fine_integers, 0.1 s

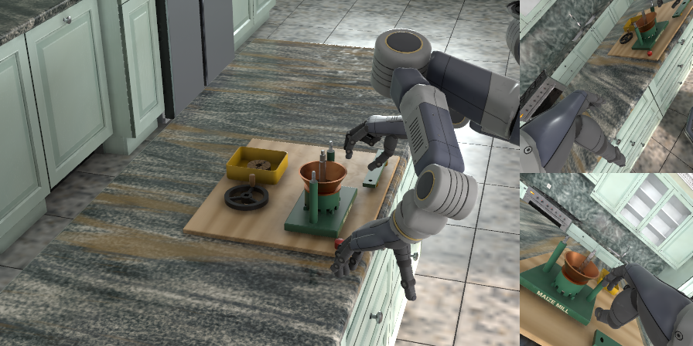R 414 -285 1003, 49 -4 -87, 87 -9 49, 42, tips 15 19 124, 23 75 125, 7 75 125, -10 40 66, -21 39 60. L 369 290 1084, 0 0 -100, -82 57 0, 96, tips 15 12 123, 21 -105 124, 4 -106 125, -13 -107 122, -28 -104 102. Base. Camera 384 1392 1865, 14 -87 -47, -99 -14 -3
41448,-28497,100292,20209,18344,4886,4159,1464,1857,12387,2349,7513,12492,666,7520,12521,-1008,3998,6610,-2141,3895,5952,36877,28997,108378,-14505,27865,79,9600,1506,1230,12298,2107,-10533,12430,396,-10636,12503,-1252,-10687,12155,-2813,-10439,10221,0,0,0

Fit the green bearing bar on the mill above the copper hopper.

40403,-32169,98678,21410,18905,3586,4404,1474,1705,12382,2347,7612,12487,663,7618,12518,-1018,4020,6550,-2091,3907,5934,36874,29009,108403,-14502,27856,65,9600,1509,1205,12307,2108,-10568,12423,399,-10640,12499,-1252,-10687,12155,-2813,-10438,10221,5,-4,-4
